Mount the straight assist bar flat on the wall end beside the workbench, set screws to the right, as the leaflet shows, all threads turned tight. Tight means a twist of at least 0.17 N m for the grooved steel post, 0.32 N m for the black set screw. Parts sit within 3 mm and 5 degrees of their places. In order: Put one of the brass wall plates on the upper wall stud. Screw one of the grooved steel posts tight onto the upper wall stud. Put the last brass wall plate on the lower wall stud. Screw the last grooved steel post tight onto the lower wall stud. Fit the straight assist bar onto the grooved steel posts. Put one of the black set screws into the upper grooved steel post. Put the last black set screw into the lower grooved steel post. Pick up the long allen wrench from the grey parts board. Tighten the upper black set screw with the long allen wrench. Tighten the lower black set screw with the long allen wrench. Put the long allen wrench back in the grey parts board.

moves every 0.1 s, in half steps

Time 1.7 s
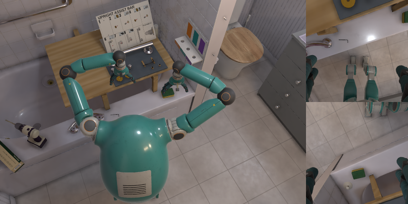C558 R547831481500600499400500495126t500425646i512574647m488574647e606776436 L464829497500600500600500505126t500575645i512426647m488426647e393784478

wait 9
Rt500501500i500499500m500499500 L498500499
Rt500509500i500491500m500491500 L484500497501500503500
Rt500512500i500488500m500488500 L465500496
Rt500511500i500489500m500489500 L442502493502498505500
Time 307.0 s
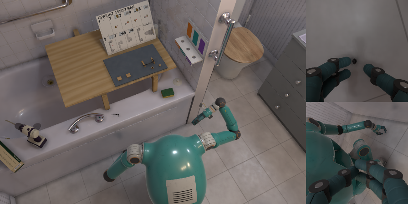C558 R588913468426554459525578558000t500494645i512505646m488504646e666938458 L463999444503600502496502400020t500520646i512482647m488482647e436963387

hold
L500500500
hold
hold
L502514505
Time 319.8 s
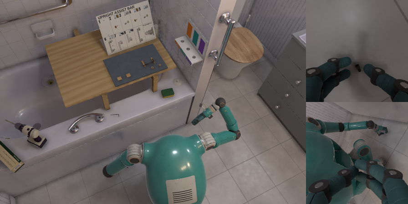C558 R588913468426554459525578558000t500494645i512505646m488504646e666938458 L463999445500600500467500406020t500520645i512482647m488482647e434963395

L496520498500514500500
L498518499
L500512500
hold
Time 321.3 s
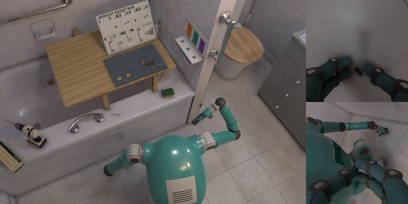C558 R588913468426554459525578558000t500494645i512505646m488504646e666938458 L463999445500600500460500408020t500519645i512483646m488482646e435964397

Lt500495500i500504500m500504500
hold
Lt500495500i500504500m500505500
Lt500494499i500504500m500505500
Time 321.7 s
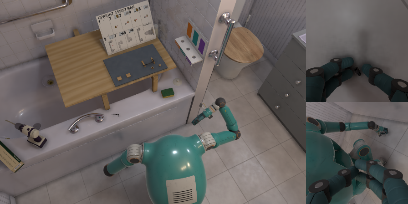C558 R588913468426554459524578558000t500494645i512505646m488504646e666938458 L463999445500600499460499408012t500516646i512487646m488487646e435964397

Li500504500
L501502503t500494499i500504500m500505500
Lt500495500i500504500m500505500
Lt500496500i500504500m500505500
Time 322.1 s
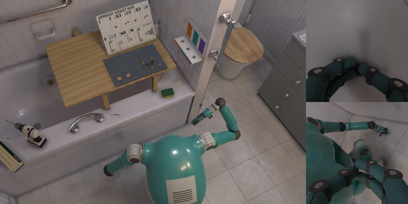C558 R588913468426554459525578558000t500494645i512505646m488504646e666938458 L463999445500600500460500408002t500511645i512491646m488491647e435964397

Lt500501500i500504500m500505500
Lt500499499i500499500m500501499
Lt500496498i500501499m500503498
Lt500493498i500502499m500504498
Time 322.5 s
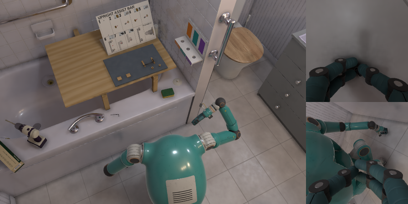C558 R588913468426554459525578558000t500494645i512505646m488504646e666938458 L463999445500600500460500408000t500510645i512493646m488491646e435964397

hold
Lt500496499
Lm500506498
hold
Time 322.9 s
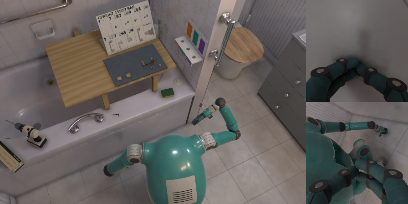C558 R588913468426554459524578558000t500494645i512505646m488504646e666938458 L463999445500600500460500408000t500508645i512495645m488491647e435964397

hold
L500498500
L500496500
L500494500
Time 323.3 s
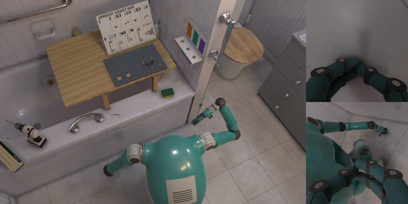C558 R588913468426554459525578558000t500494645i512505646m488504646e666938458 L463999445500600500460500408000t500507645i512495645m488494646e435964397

L500490500t500497499i500501500
L500488500t500497499
L500484500t500499500m500501500
L500482500t500498500
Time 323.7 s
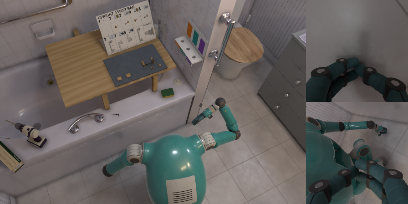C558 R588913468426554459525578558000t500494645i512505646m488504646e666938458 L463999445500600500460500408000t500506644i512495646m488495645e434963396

L500484500t500498499i500502499m500502499
L500490500t500497498
Lm500503499
Lt500497499
L500500500
Lt500503502i500496502m500496502
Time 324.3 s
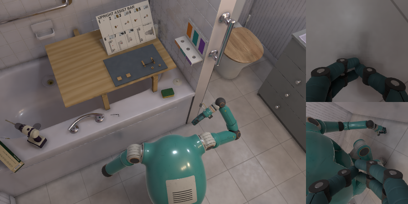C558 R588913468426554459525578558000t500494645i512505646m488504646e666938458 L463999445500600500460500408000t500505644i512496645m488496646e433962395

Lt500519507i500486505m500486505
Lt500547507i500462507m500461507
Lt500556503i500440501m500439501
Lt500550496i500450499m500446497
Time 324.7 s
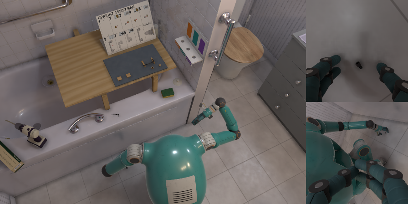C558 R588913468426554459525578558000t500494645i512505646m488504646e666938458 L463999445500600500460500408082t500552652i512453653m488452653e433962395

Lt500531493i500469496m500465494
Lt500514495i500482495m500483495
Lt500507497
hold
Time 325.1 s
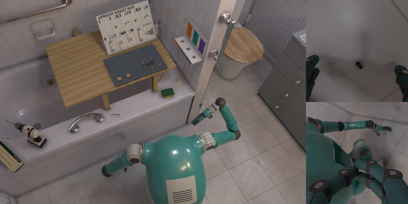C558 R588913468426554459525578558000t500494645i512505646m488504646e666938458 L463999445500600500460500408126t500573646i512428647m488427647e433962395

hold
L500502500500498500500t500492500i500505500m500506500
L500504500t500487500i500511500m500512500
L501506498500496500500i500511500
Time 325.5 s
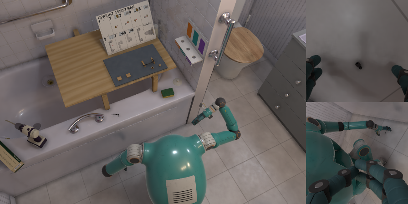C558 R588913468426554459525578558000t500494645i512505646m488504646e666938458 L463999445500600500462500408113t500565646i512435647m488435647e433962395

L501506498500496500500t500491499i500510499m500510499
L501504498500496500500t500494499i500510499m500510499
L500504500500496500500t500494500i500510500m500511500
L501506498500496500500t500495500i500511500m500512500
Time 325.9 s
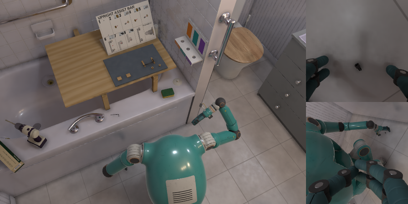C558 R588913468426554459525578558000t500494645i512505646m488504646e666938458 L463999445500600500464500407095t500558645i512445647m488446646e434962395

L500506500500496500500t500494500i500512498m500513497
Lt500493500i500511495m500512493
Lt500492500i500512489m500513487
Lt500491499i500513486m500512487
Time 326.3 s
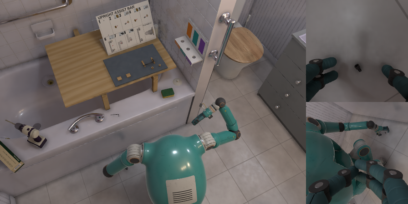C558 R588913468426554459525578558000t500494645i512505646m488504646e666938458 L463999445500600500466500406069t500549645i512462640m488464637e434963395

Lt500491496i500512489m500511491
Lt500491492i500511494m500510496
Lt500491488i500510497m500509498
Lt500489488i500511499m500506499
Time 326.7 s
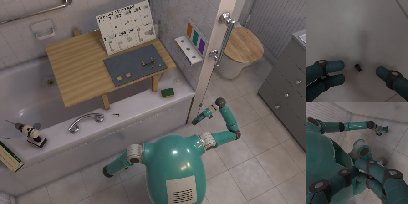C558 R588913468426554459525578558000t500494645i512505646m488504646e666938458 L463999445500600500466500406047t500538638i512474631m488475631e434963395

Lt500490491i500506499m500506499
Lt500492496i500505500m500505500
Lt500494499
Lt500495500m500503500
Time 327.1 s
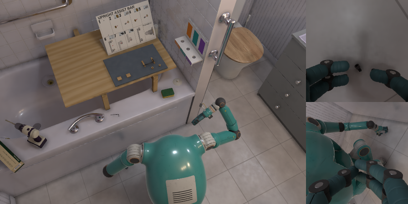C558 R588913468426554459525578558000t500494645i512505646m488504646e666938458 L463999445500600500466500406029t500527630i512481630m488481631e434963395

Lt500492500
Lt500494500
Lt500495500
Lt500500499i500502500m500501500
Lt500498498i500503499m500503499
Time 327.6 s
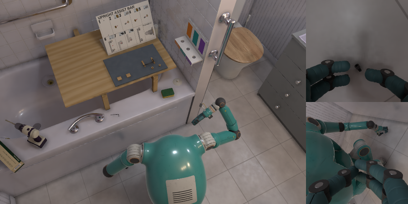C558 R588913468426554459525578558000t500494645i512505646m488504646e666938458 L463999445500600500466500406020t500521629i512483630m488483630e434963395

Lt500500499i500501500m500501500
Lt500498500i500499500m500499500
L500504500t500499501
L500510500
L500514500
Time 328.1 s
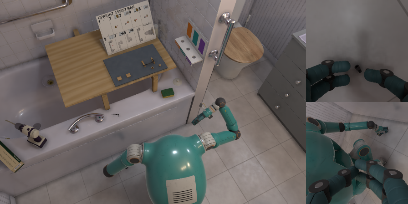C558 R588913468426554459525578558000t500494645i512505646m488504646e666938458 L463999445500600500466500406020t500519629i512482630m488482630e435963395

L501516498
L501516498
L500516500
L500514500
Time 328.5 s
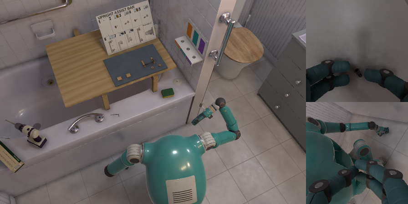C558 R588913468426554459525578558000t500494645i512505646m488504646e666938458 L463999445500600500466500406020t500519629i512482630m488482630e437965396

L500510500
L500508500
hold
L500502500
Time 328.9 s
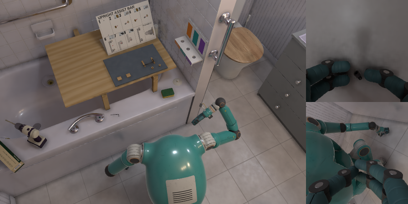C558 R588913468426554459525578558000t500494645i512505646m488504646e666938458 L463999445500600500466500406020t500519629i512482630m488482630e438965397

hold
hold
L500504500
L500506500
L500506500
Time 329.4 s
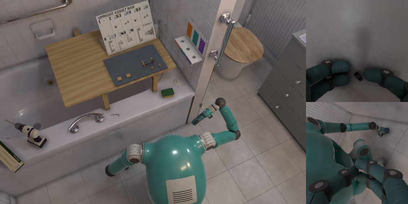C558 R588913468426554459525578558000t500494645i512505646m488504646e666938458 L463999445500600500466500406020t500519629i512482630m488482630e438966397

L500504500
hold
hold
L498500499t500496500i500504500m500504500
Lt500495500i500505500m500505500
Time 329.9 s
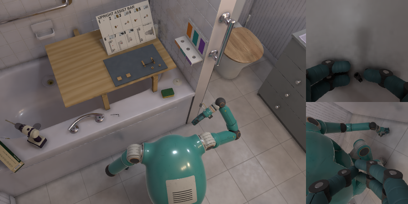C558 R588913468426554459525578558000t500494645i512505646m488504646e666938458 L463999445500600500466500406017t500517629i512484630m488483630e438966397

Lt500495500
Lt500496500i500505500m500505500
Li500505500m500505500
Lt500497500i500505500m500505500
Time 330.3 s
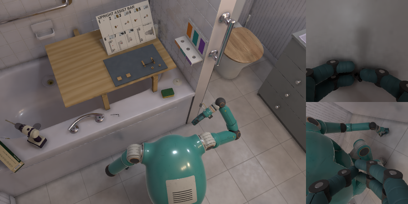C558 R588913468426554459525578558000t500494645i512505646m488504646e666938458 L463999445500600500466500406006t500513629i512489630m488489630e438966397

Lt500497500i500505500m500505500
Lt500496500i500505500m500505500
L500502500t500501500i500500499m500501500
Lt500499498i500500499m500501498
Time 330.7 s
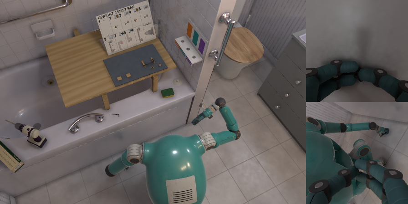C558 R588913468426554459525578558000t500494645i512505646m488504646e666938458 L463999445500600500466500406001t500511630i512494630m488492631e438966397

Lt500498498i500500499m500502498
hold
Li500502499m500503499
L502502501
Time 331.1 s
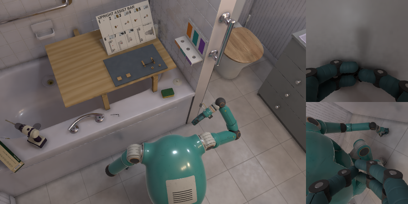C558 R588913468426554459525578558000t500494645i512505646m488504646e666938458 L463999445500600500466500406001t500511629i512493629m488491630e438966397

Li500501500
L500502500
hold
hold
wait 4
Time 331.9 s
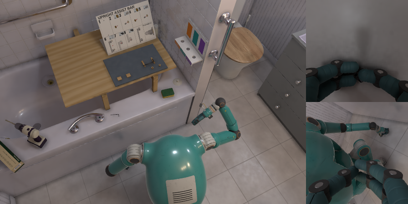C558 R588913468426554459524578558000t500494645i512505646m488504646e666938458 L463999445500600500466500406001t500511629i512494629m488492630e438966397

L500498500
L500496500
L500492500
L500490500
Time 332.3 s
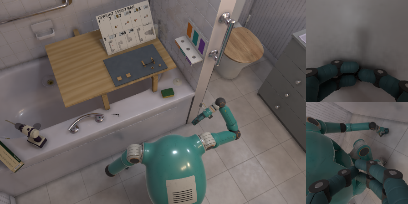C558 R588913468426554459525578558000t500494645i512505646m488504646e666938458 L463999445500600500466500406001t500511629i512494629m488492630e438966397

L500486500
L500484500
L500484500
L500482500
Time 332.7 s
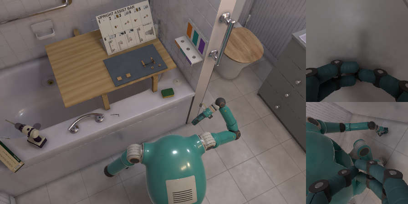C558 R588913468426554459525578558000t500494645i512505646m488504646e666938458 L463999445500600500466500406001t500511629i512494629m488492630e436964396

L498482499
L500484500
hold
L500498500
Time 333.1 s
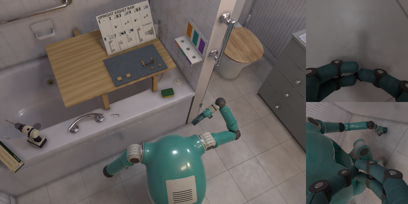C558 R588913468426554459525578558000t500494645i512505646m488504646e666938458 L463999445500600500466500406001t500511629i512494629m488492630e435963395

hold
hold
L502482496
L503464493
L504456491
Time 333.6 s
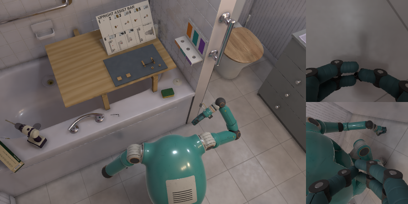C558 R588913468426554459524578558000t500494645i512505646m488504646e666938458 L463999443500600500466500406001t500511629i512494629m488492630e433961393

L504454491
L504454491
L506454492
L504454491
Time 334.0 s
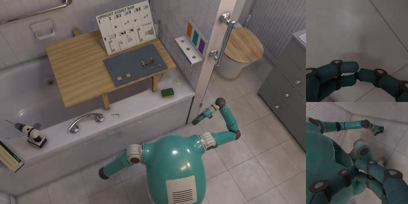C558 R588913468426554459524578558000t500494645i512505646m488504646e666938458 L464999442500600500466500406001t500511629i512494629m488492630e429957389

L505454489
L504454491
L506454492
L504454491
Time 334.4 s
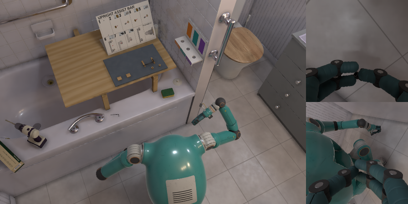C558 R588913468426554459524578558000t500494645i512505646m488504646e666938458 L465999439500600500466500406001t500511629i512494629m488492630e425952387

L504454491
L503460493
L503468493500500500500
L502480496
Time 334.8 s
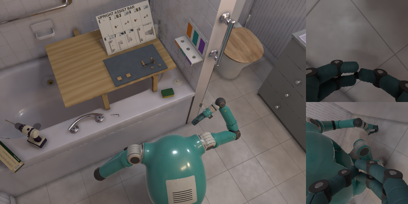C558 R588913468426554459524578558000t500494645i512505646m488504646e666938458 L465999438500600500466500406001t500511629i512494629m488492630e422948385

hold
hold
hold
R500498500 L502500501
R500492500e497496501 L502494501e500494500
